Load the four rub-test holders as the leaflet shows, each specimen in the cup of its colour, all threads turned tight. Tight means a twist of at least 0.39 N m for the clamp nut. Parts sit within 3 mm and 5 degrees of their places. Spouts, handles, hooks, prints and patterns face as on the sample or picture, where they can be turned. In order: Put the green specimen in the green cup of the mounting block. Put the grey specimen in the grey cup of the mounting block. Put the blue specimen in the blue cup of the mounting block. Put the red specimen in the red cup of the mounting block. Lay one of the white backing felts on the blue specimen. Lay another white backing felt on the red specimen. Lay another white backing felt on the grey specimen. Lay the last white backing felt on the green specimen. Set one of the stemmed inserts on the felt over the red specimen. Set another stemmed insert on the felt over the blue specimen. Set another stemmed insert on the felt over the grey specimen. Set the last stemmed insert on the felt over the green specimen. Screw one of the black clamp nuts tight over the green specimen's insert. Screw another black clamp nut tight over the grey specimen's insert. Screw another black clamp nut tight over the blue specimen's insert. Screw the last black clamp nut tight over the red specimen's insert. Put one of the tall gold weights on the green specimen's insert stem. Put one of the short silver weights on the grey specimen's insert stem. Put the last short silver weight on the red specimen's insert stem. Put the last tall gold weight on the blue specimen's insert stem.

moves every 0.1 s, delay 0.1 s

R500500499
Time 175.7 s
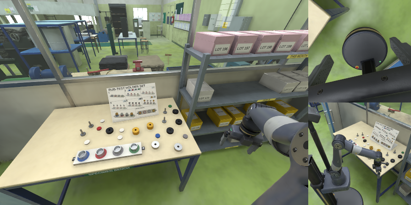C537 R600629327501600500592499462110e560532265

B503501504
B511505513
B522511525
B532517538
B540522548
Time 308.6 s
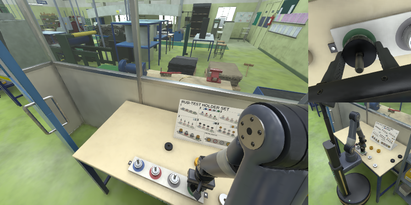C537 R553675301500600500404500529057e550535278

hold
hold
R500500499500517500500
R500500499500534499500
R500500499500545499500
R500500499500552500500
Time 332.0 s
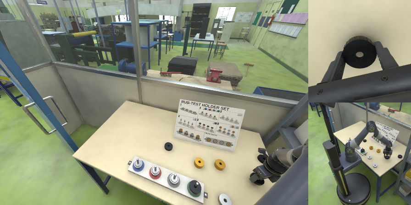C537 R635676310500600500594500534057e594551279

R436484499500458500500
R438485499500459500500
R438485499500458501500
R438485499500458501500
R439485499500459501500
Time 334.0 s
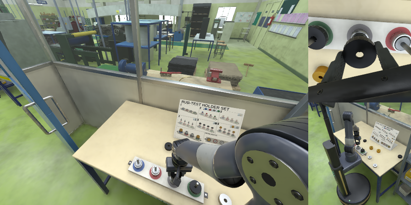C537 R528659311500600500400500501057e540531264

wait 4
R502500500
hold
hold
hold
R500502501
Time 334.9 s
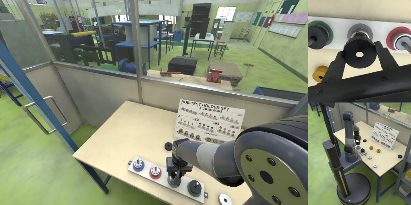C537 R528659311500600500400500502057e540531265

R499504502
R500506502
R501508500
R501511499
R500514499
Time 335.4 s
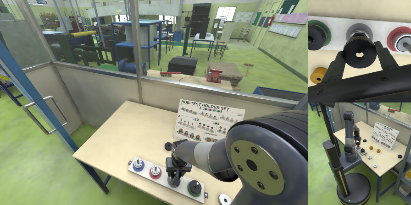C537 R528664312500600500400500502057e538532270

R500515500
R501515500
R501514499
R501514499
R501510500
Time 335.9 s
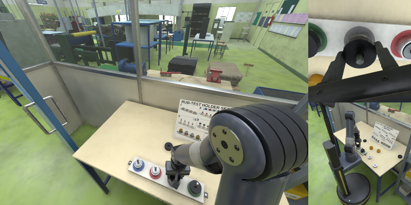C537 R528672312500600500400500502057e536536279

R501505500
R500503499
R500503499
hold
R501501500
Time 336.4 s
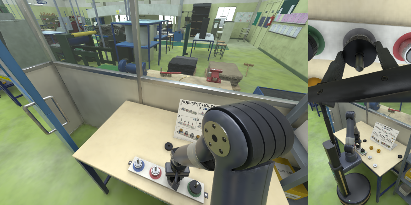C537 R528674312500600500400500502057e535537281

R501501500
R501501499
hold
hold
R500501500500516500500
R500501500500533500500
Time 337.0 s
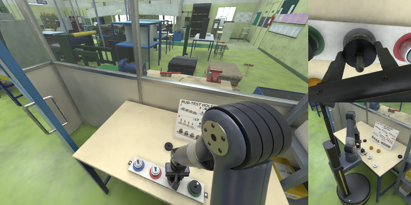C537 R528674312500600500402500518057e535537282

R500501500500545500500
R500501500500551500500
R500501500500553499500
R500501500500554499500
R500501499499554500500
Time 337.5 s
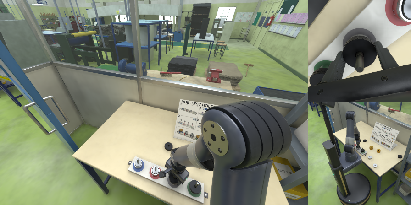C537 R528674312500600501450500586057e535537282

R500501499499555500500
R500501499499554500500
R500501499499554500500
R500501499499555500500
R500501499499555500500
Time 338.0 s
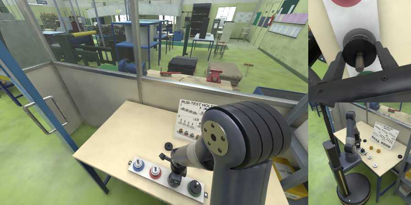C537 R528674312500600501548500588057e535537282

R500501499499554500500
R500501499499554500500
R500501499499554500500
R500501499499555500500
R500501499500555500500
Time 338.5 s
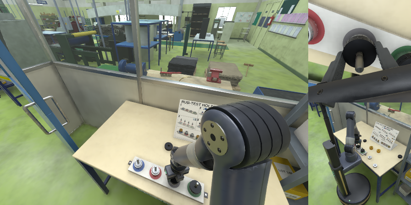C537 R528674312500600500600500494057e535538282

R500501500500554500500
R500501500500554500500
R500501500500555500500
R500501499500555500500
R500501499500554500500
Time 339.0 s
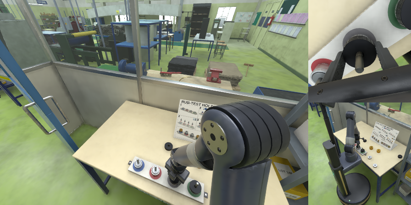C537 R528674312500600500556500417057e535538282

R500501499500554500500
R500501499500555499500
R500501499499556499500
R500501499499554500500
R500501500500554500500
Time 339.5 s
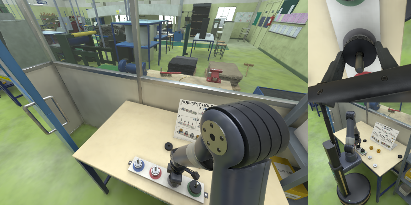C537 R528675312500600500458500409057e535538282

R500500500500552500500
R500500500500545500500
R500501500500535500510
R500501500500519500508
R501500499
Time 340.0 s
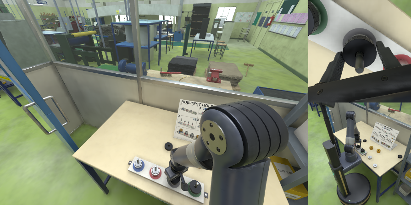C537 R528675312500600500409500459066e535538282

hold
R501499499500497500500
R500500499500484500500
R500500499500468501500
R501500499500456501500
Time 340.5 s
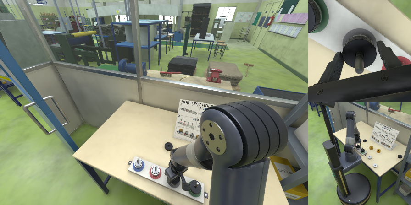C537 R528675312500600500421500439065e535538282

R501499500500448500500
R501499500500446500500
R500500500500446500500
R501500499500446501500
R501500499500446501500
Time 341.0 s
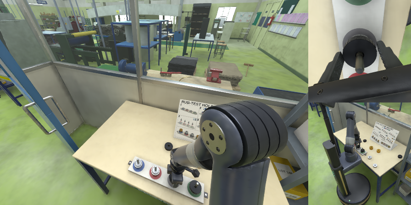C537 R528675312500600500510500401065e535538282

R501499499500445500500
R500499500500444500500
R500500500500445501500
R501500499500445501500
R501500499500446500500
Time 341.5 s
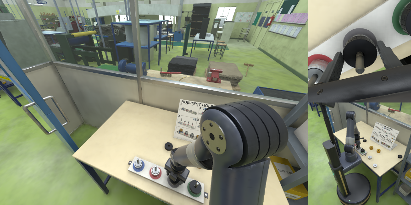C537 R528675312500600500590500457065e535538282

R501499500500444500500
R500499500500446500500
R500500499500445500500
R501500499500445501500
R501500499500445501500
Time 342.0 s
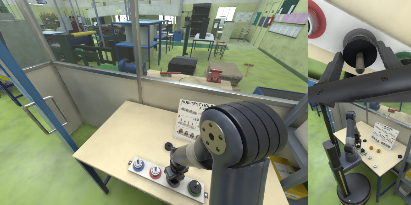C537 R528675312500600500582500557065e535538282

R501499500500445500500
R501499500500446500500
R500500500500444501500
R500500499500444501500
R501500499500445500500
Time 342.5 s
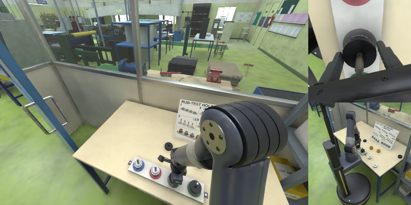C537 R528675312500600500482500598065e535538282

R501499499501446500500
R501499500500446501500
R501500500500445501500
R501500499500446500500
R500499499500447500500
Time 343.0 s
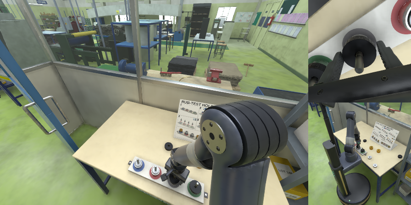C537 R528675312500600500411500545065e535538282

R500499499500454501500
R501500500500466501500
R501500500501481500500
hold
hold
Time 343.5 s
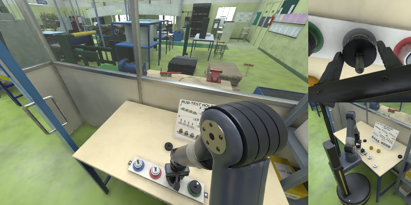C537 R528675312500600500400500493065e535538282

R501500499500500500482
hold
hold
hold
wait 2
R500499499500517500500
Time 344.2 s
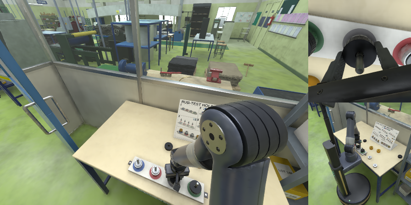C537 R528675312500600500400500493057e535538282

R500499499500534500500
R500499499500545500500
R500499499500551500500
R500499499500554500500
R500499499500556500500
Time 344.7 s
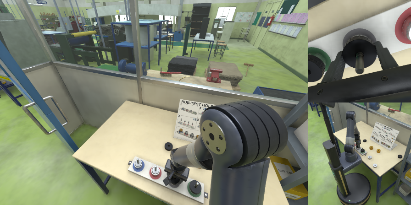C537 R528675312500600500422500562057e535538282

R500499500500554500500
R500499500500555500500
R500499500500556500500
R500499499500555500500
R500499499500555500500
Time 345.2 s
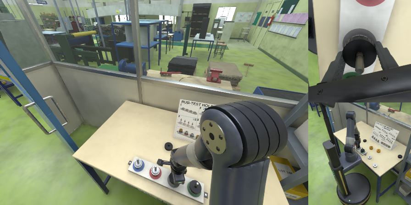C537 R528675312500600500513500599057e535538282

R500499500499555500500
R500499500499555500500
R500499500500554500500
R500499500500554500500
R500499500500555500500
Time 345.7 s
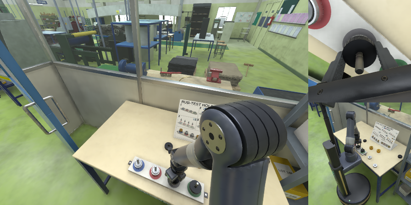C537 R528675312500600500592500539057e535538282

R500499500500555500500
R500499500500555500500
R500499500500555500500
R500499500500554500500
R500499500499554499500
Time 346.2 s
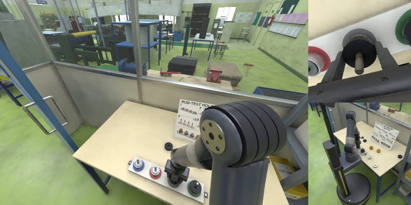C537 R528675312500600500574501432057e535538283

R500499500499555499500
R501499500500555499500
R501499500500555500500
R500499499499554500500
R500499499499554500500
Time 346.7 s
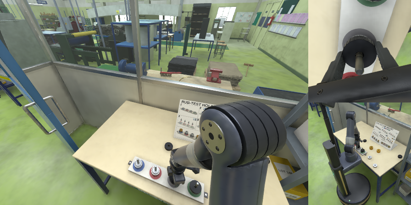C537 R528675312500600500490500401057e535538283

R500499499499555500500
R500499499499553500500
R500499499499546500500
R500499499500534500510
R500499499500519500508
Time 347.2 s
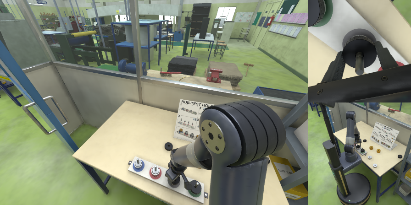C537 R528675312500600500414500449057e535538283

hold
hold
R501500500500497500500
R501500500500484500500
R501499500500468500500
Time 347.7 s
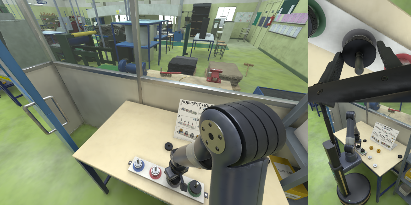C537 R528675312500600500411500454065e535538283

R501499499500456501500
R501500499500449501500
R501500499500445500500
R500499500500444500500
R500499500500445500500
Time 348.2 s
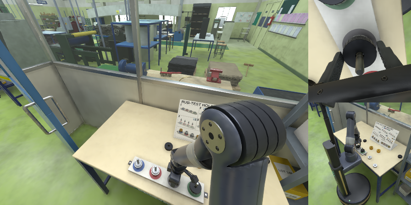C537 R528675312500600500480500402065e535538283

R501500499500445501500
R501500499500445501500
R501500499500446500500
R500499500500446500500
R500499500500445500500
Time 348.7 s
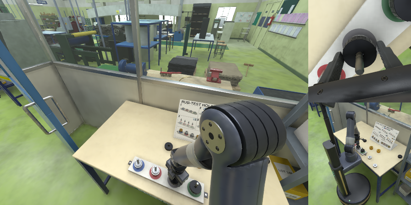C537 R528675312500600500574500433065e535538283

R501500499500445501500
R501500499500446501500
R501499500500446500500
R501499500500445500500
R500500499500445500500
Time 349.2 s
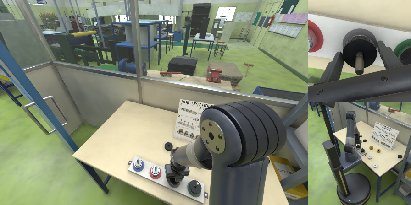C537 R528675312500600500595500530065e535538283

R500500499500445500500
R501500499500445501500
R501499500500446501500
R501499500500445500500
R501500499500445500500
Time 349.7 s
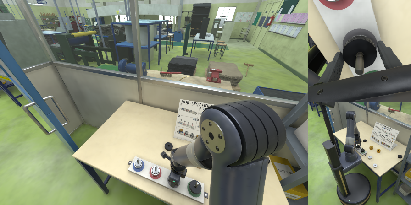C537 R528675312500600500522500597065e535538283

R501500499500446501500
R500499499500446501500
R500499500501445500500
R501500500501446500500
R501500499500446500500
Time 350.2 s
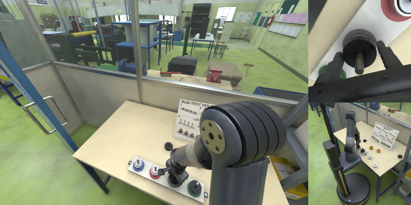C537 R528675312500600500428500569065e535538283

R501500499500447500500
R500499500500455501500
R500499500500466501500
R501500499500481500500
R501500499500494500500
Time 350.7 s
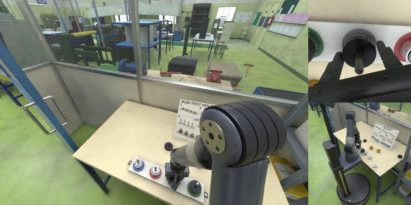C537 R528675312500600500400500495065e535538283

hold
R501499500500500500482
hold
hold
hold
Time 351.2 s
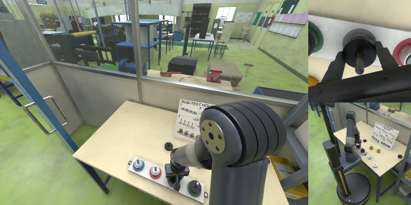C537 R528675312500600500400500492057e535538283

hold
hold
R500500499500517500500
R500500499500534500500
R500500499500545500500
R500500499500552500500
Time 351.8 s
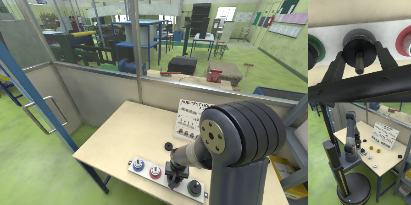C537 R528675312500600500406500535057e535538283

R500500499500555499500
R500500499500555499500
R500500499500556499500
R500500499499556500500
R500500499499555500500
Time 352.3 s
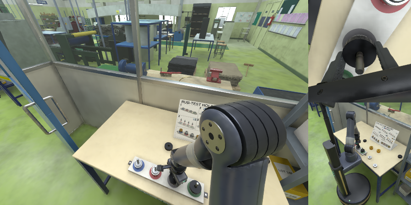C537 R528675312500600500482500598057e535538283

R500500499499555500500
R500500499499556500500
R500500500499555500500
R500500500499554500500
R500500500499556500500
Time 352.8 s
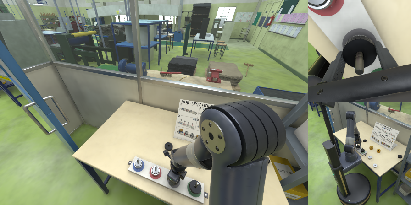C537 R528675312500600500582500557057e535538283

R500500500500556500500
R500500500500555500500
R500500500500554500500
R500500500500555500500
R500500500500554500500
